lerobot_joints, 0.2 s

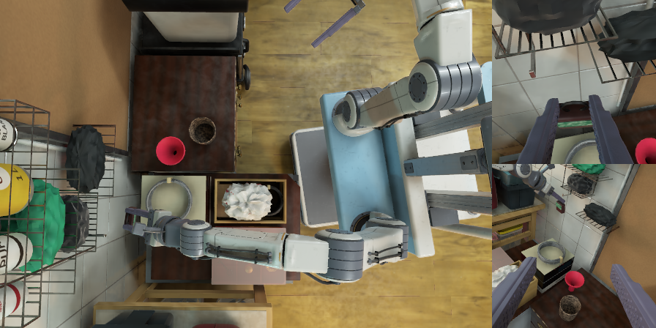R joints 88 -13 108 63 113 65, 483 -331 678, 80 45 -38, 53 -84 12, 80. L joints -12 34 75 9 16 170, 960 31 487, 79 -21 -58, -25 -97 0, 31. Torso joints 666. Camera 650 -22 1291, -1 -6 -100, -99 13 1
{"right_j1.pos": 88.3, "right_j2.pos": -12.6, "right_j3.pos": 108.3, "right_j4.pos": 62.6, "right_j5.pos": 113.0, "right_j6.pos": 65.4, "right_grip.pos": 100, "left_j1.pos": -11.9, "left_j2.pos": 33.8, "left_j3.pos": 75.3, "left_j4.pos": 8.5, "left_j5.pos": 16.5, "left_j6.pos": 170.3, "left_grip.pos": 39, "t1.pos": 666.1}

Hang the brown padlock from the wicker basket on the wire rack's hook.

{"right_j1.pos": 88.3, "right_j2.pos": -12.6, "right_j3.pos": 108.3, "right_j4.pos": 62.6, "right_j5.pos": 113.0, "right_j6.pos": 65.4, "right_grip.pos": 100, "left_j1.pos": -11.0, "left_j2.pos": 34.5, "left_j3.pos": 74.3, "left_j4.pos": 10.9, "left_j5.pos": 16.7, "left_j6.pos": 167.5, "left_grip.pos": 0, "t1.pos": 666.1}
